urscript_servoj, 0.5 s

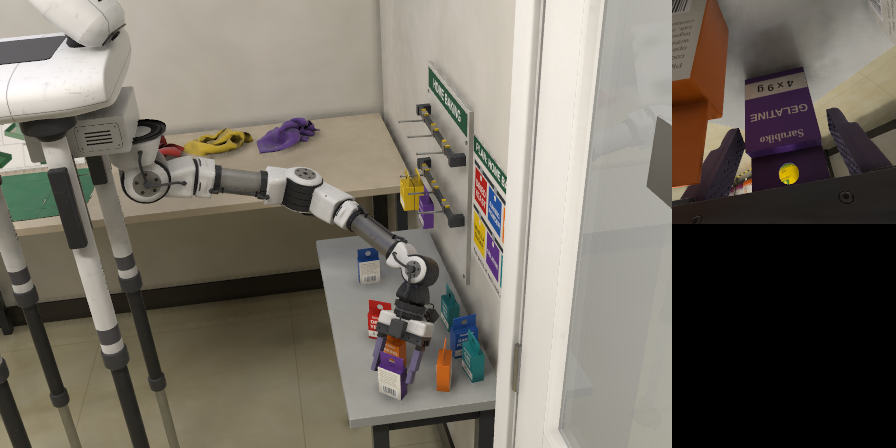R joints -11 75 99 65 -115 -70 86, 723 -334 59, -38 -42 -82, 74 -67 0, 74. Torso joints 676. Base. Camera 506 -1520 1093, 9 87 -48, 99 -14 -7
servoj([-0.1849, 1.3068, 1.7248, 1.1272, -2.0135, -1.2276, 1.5048])
rq_move(83)
set_torso([0.676])
set_base([0.000, 0.000, 0.0000])

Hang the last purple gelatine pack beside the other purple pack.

servoj([-0.1891, 1.3136, 1.7210, 1.1369, -2.0145, -1.2317, 1.4973])
rq_move(131)
